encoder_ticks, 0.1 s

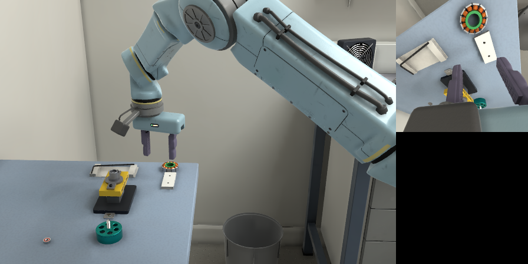R joints 26 54 -30 77 11 67 25, 521 -413 68, 0 0 -100, -97 25 0, 48. Torso joints 534. Base. Camera 360 487 502, 6 -92 -40, -100 -6 -1
2343,2660,1709,2920,2169,2809,2333,48,534,0,0,2048

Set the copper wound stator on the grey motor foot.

2404,2684,1758,2894,2144,2783,2191,48,534,0,0,2048
